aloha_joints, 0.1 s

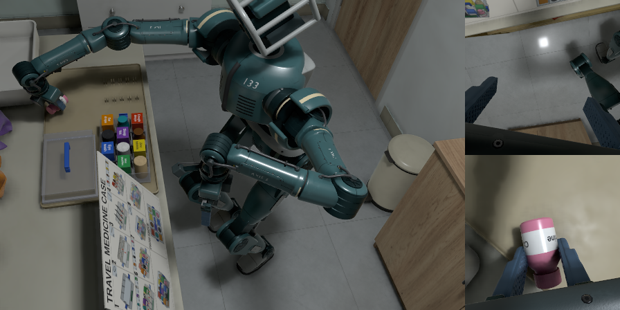R joints 90 33 -110 36 -84 99 -28, 549 -430 850, -33 -19 -93, -49 87 0, 38. L joints 124 62 -106 116 111 -97 7, 381 269 1021, 0 0 -100, -72 -69 0, 110. Torso joints 324. Base. Camera 778 780 2008, -42 -48 -77, -82 57 9
[2.172, 1.082, -1.842, 2.021, 1.934, -1.692, 0.117, 1.00, 1.577, 0.572, -1.911, 0.631, -1.474, 1.720, -0.480, 0.35, 0.324, 0.000, 0.000, 0.000]

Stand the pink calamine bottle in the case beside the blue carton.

[2.173, 1.082, -1.842, 2.022, 1.934, -1.692, 0.118, 1.00, 1.622, 0.662, -1.889, 0.782, -1.469, 1.687, -0.418, 0.31, 0.324, 0.000, 0.000, 0.000]
